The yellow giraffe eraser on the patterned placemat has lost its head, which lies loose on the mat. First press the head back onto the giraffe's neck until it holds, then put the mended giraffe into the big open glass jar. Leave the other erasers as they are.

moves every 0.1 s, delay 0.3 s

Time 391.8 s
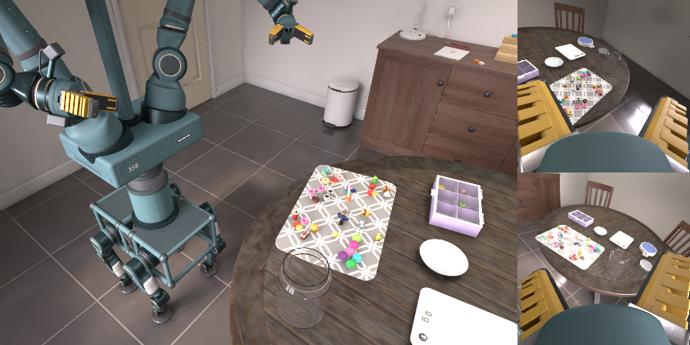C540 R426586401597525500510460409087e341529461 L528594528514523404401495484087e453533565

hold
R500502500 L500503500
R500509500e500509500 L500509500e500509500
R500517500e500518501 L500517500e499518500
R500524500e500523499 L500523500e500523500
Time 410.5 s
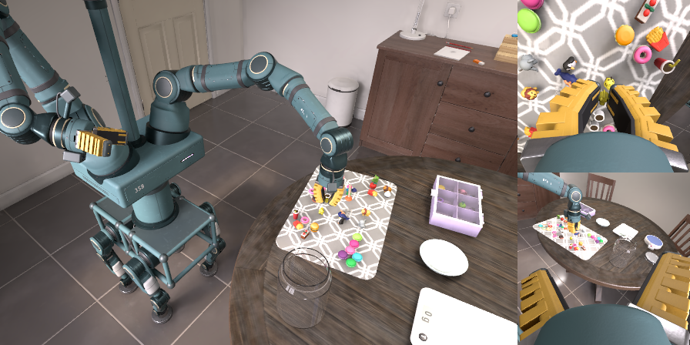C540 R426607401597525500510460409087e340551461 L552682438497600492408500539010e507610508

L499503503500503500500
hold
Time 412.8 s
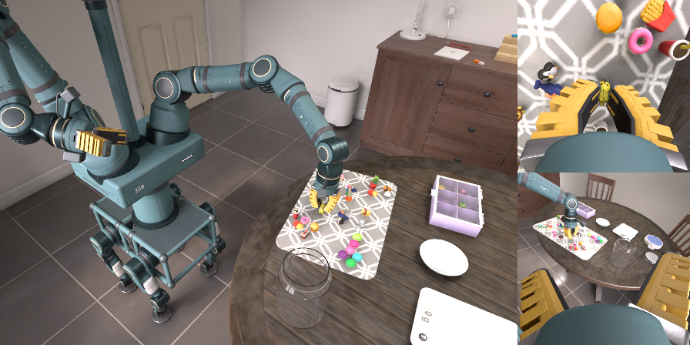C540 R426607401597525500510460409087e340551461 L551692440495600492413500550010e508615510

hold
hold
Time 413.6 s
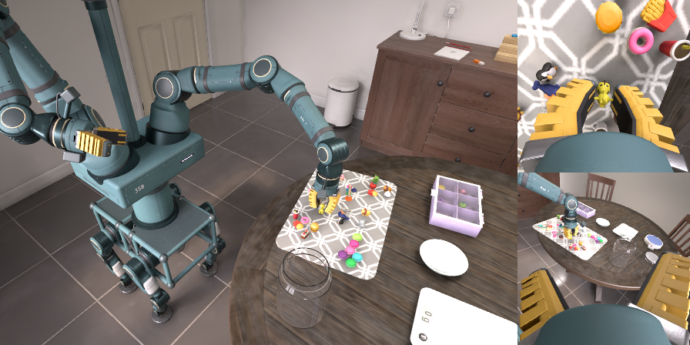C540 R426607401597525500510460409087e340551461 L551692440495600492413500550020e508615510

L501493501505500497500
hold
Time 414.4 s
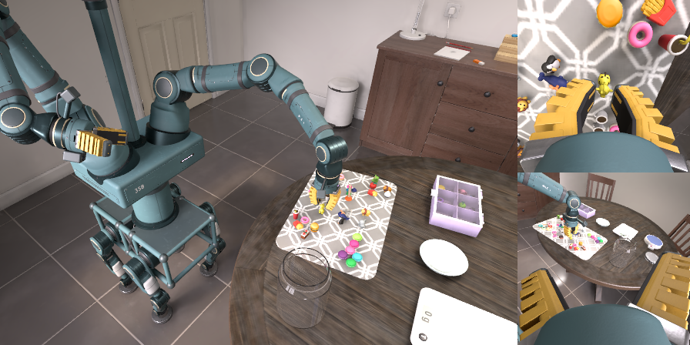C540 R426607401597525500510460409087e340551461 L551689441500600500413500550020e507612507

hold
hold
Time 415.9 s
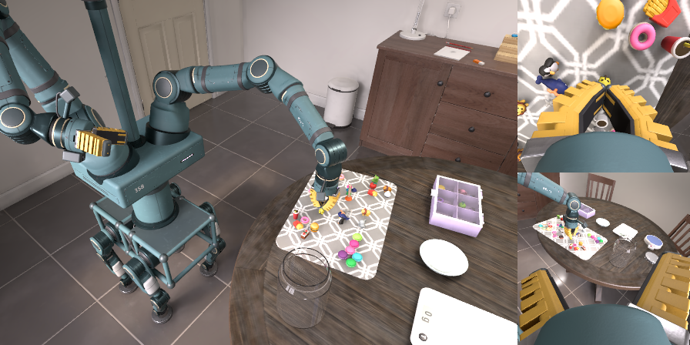C540 R426607401597524500510460409087e340551461 L551691441500600500413500550000e507614506

hold
hold
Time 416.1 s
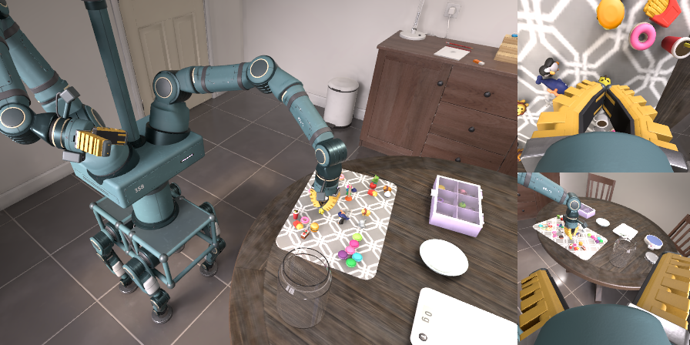C540 R426607401597524500510460409087e340551461 L551691440500600500413500550000e507614506

L500501500
L500496500500500501516
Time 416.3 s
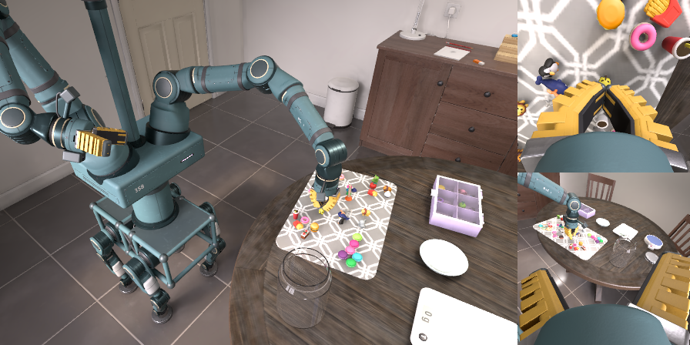C540 R426607401597524500510460409087e340551461 L551691441501600500413500550000e507614506

L500496500
hold
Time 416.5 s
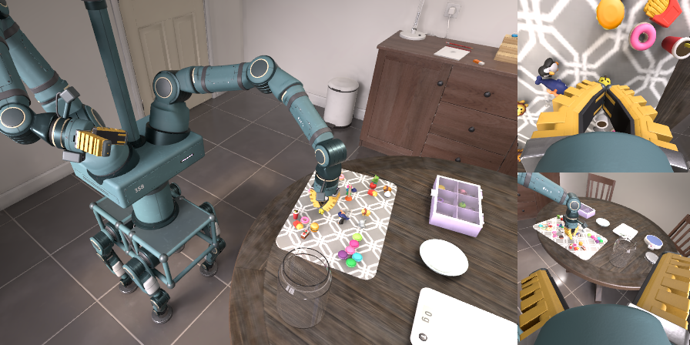C540 R426607401597524500510460409087e340551461 L551691441500600500413500550000e507614506

hold
L500500500
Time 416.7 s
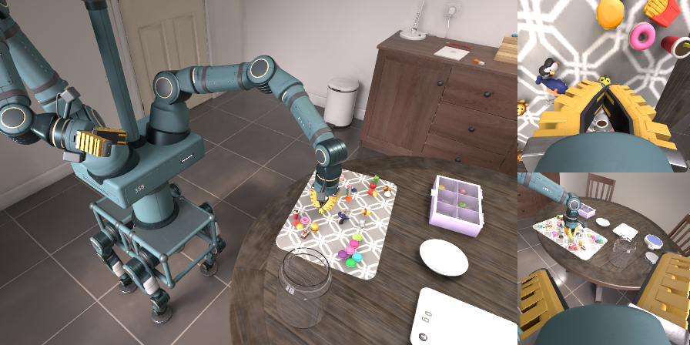C540 R426607401597525500510460409087e340551461 L551690441500600500413500550000e507613507

hold
L500498500500500500515
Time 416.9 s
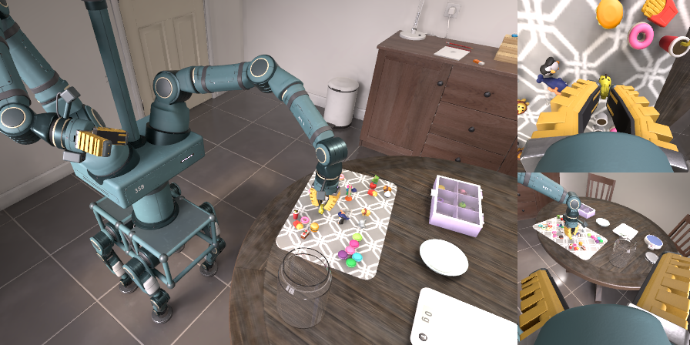C540 R426607401597525500510460409087e340551461 L551690441500600500413500550024e507613507

R504501502501499500500 L500493500
R510503503502498501495 L500487500
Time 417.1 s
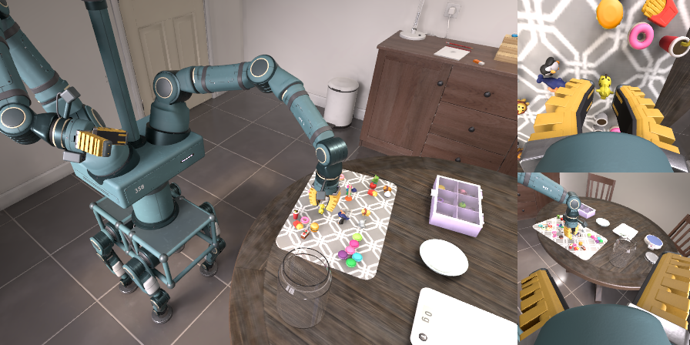C540 R426607401597525500510460409087e340551461 L551690441500600500413500550023e507613507

R520506506503497502500 L500482501
R530509510505496504488 L501478502500500499500
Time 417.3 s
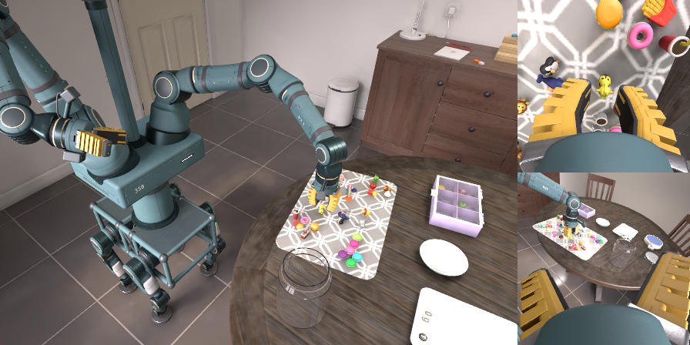C540 R427608401597525501511461409087e341551461 L551689441500600500413500550040e507612507

R541513514506494506500 L503466509500500497500
R547516516506492507487 L505456518499500495500
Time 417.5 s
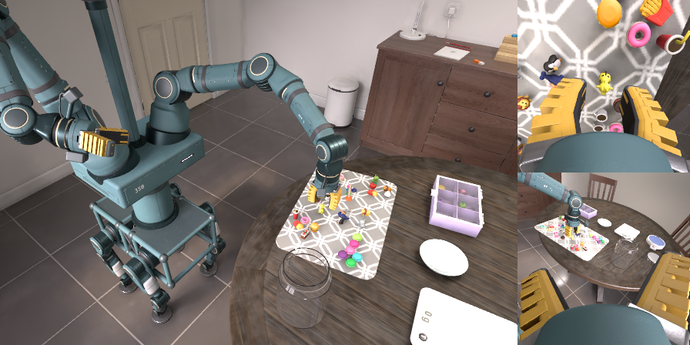C540 R429608402597525503512462408087e342551458 L551686441500600500413500550040e506610508

R552518519507492509500 L509452530497500490500
R556520521506492511492 L511456541496500486500
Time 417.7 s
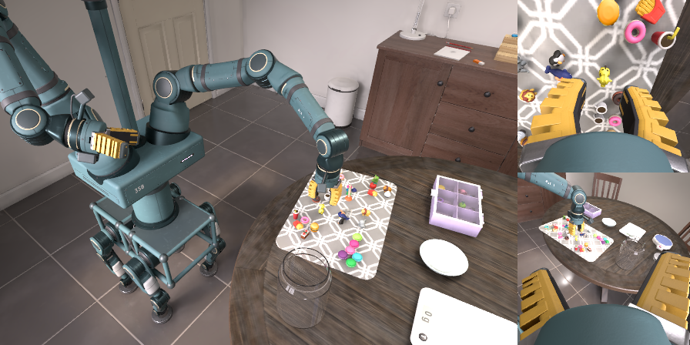C540 R437611404596529507517466407076e345551452 L551681442501600500413501550040e505606510

R556521521504492513500 L511464549496500483500
R557523521503492514491 L512470555495500481500
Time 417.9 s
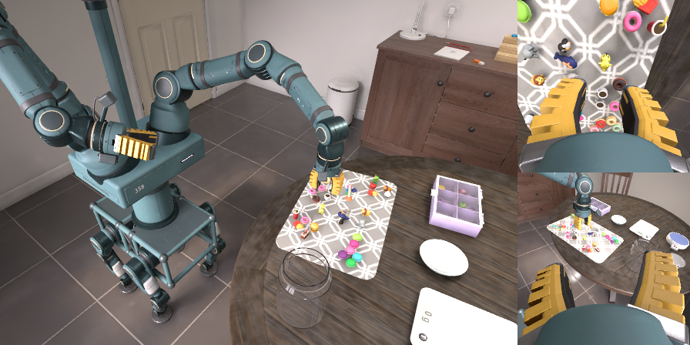C540 R448614408593534515525472407069e350551444 L553670446506600499413506550040e503596518

R556524520501492514500 L510477558495500480500
R556526520500492515492 L509482560495500480500
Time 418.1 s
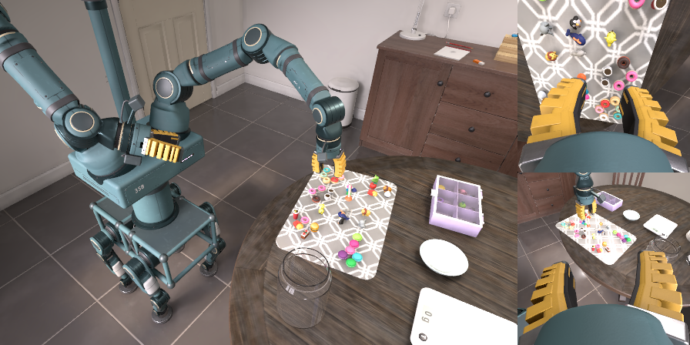C540 R463620414587543524535480408062e358552435 L556659459522597495416522549040e499586528

R555527520498493515500 L505487560496500481500
R554528519495493515491 L502491559496500483500
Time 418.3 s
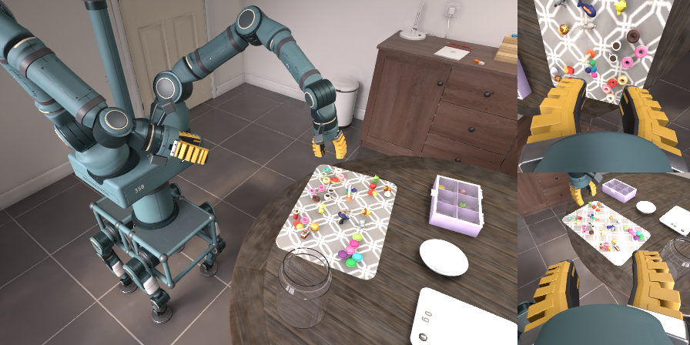C540 R472624417582550528541484410054e368555427 L558655468533594492419533548040e493577539

R554530520493492515500 L499494552497500487500
R554531519491493515500 L497497542498500492500
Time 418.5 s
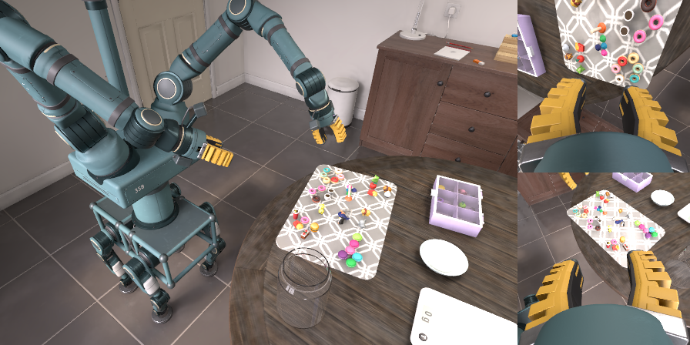C540 R487631423572561534549490413048e381558422 L559651485550586488427549547040e485570547

R553534517489493514500 L496499528499500496500
R551535517487493513500 L497500516499500498500
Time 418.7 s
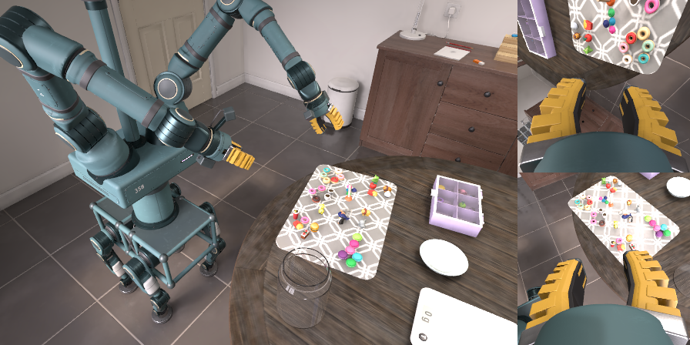C540 R496636426565568535554491416040e396562422 L559649494557581486431557545040e478565552

R550537516486492512500 L499500507500500499500
R550539515484492511500 L500500502
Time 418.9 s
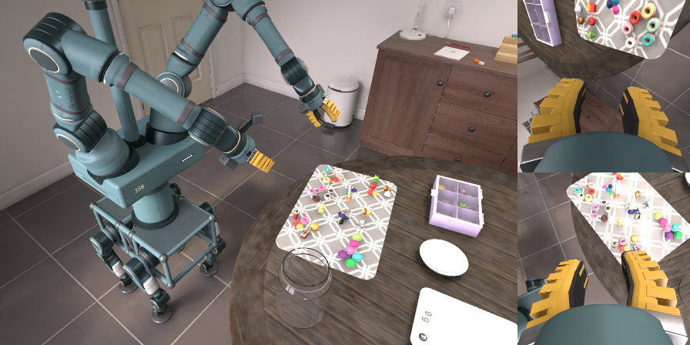C540 R508643431555577533559492420040e411566427 L558649502561578485434561545040e474562554

R547542512482492509500
R543543511482491507500
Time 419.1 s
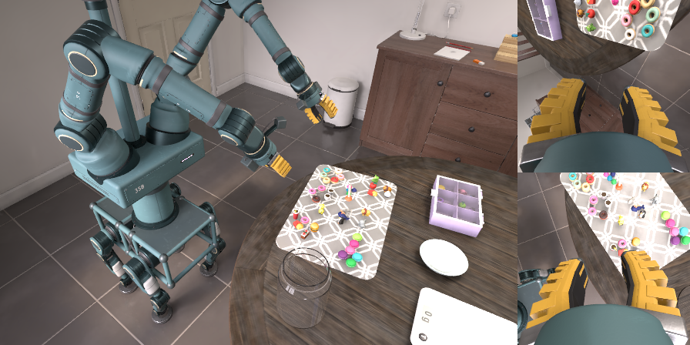C540 R521652435543586527566490426040e426572434 L557649505562577485435562545040e473562555

R536540507483491505500
R531538504485492503500
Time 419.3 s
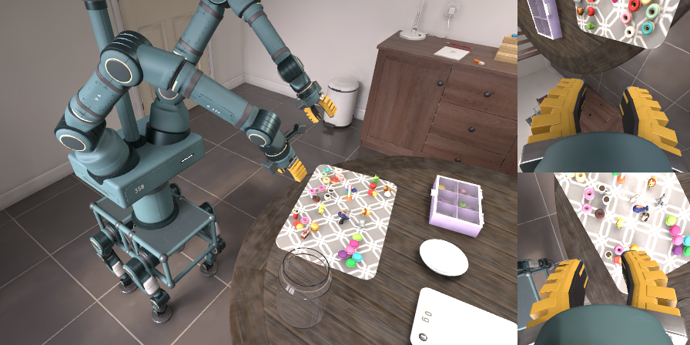C540 R532661439535592518572486432040e438582443 L557649505562577485435562545040e473562555

R523531501488494501500
R516526500490495501500
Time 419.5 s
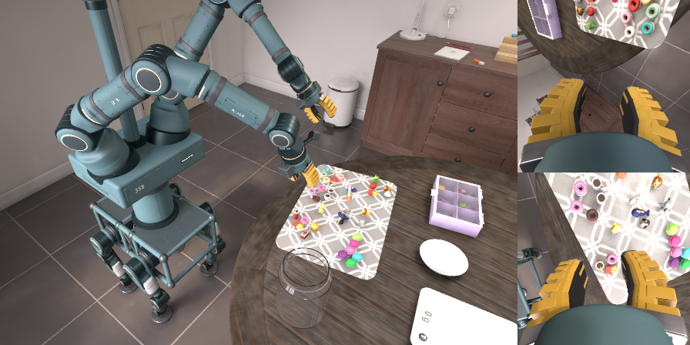C540 R540670441530595509577481439040e447593449 L557649505562577485435562545040e473562555

R510516499493497500500
R505510498495498500500
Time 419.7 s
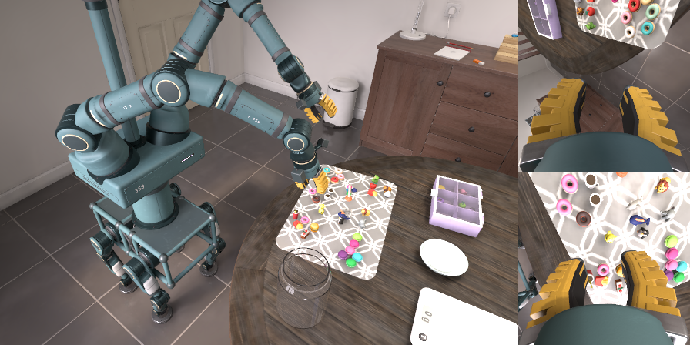C540 R545678441529596502580477445040e453601453 L557649505562577485435562545040e473562555

R502505499
R501501499
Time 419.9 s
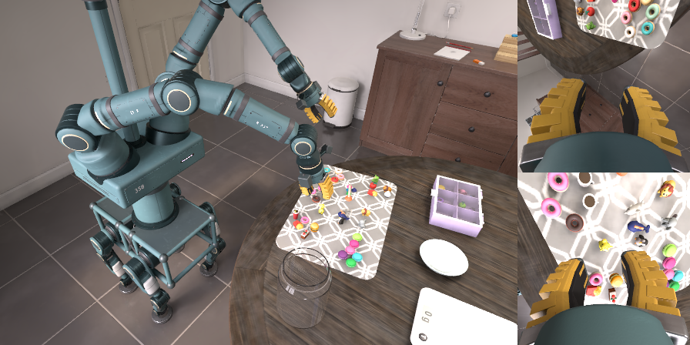C540 R547681441528596498582474448040e455606455 L557649505562577485435562545040e473562555

hold
hold
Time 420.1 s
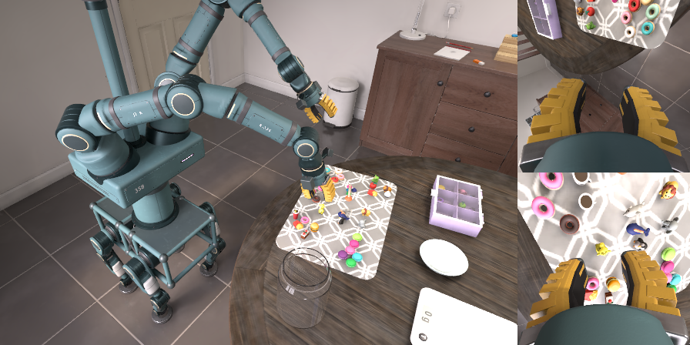C540 R548683441528596496582473450040e455608455 L557649505562577485435562545040e473562555

hold
hold
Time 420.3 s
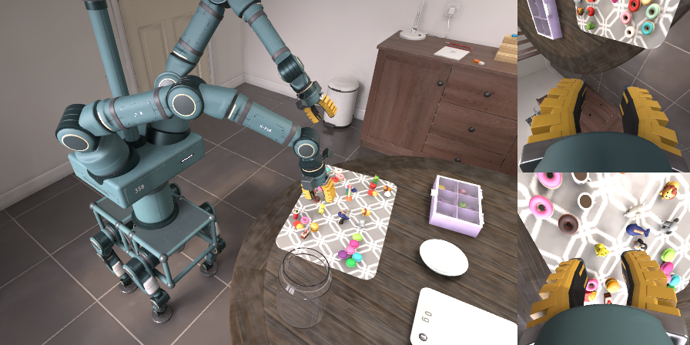C540 R548683441529596496582473450040e455608455 L557649505562577485435562545040e473562555

R502505500500500500492
R503511500500500500489
R504518499
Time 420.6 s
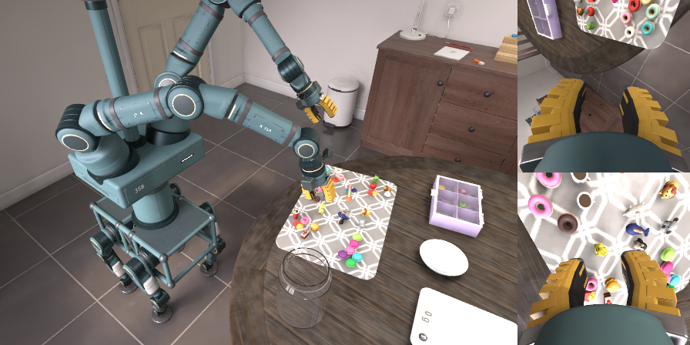C540 R548683441529596496582473450040e455608455 L557649505562577485435562545040e473562555

R505519499
R504520500
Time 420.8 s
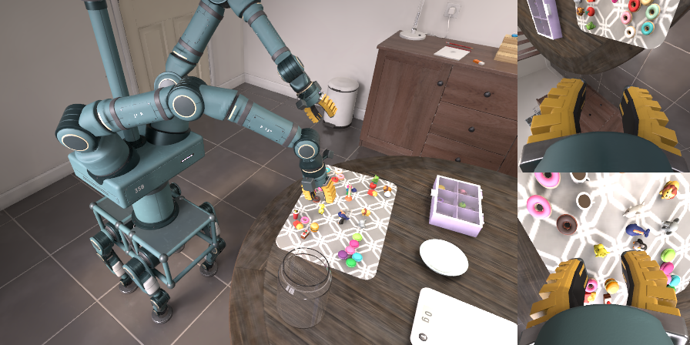C540 R549686441528596496582473450035e456610455 L557649505562577485435561545040e473562555

R503516500
R502511499
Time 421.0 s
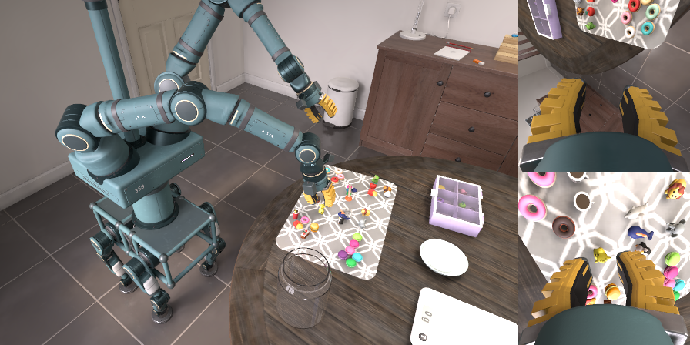C540 R550690441528596496582473450031e457614455 L557649505562577485435562545040e473562555

R501507499
hold
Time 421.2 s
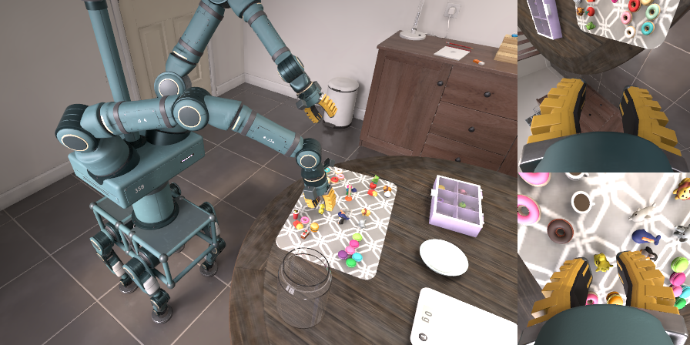C540 R550694441528596496582473450031e458617455 L557649505562577485435562545040e473562555

hold
R500500501500500499476
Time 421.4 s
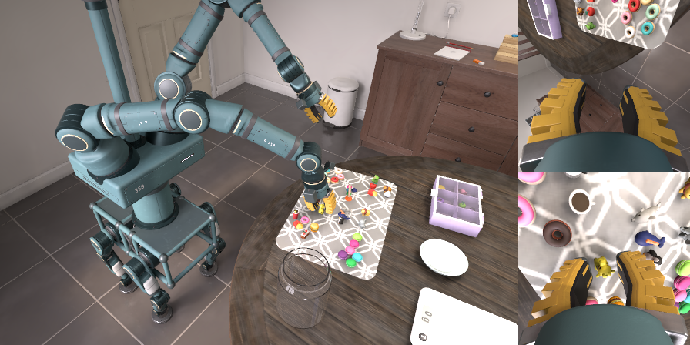C540 R551695440528596496582473450031e458619455 L557649505562577485435561545040e473562555

hold
hold
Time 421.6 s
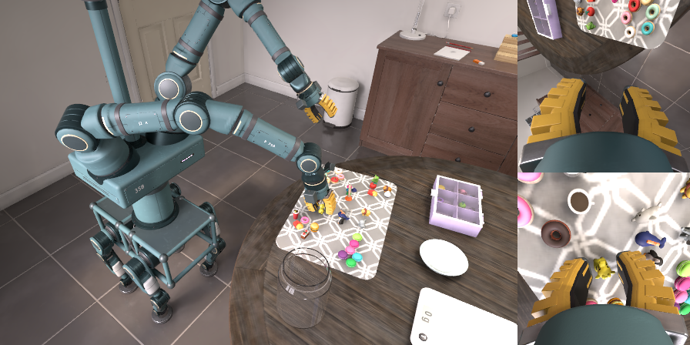C540 R551695440529596496582473450031e458619455 L557649505562577485435562545040e473562555

hold
hold
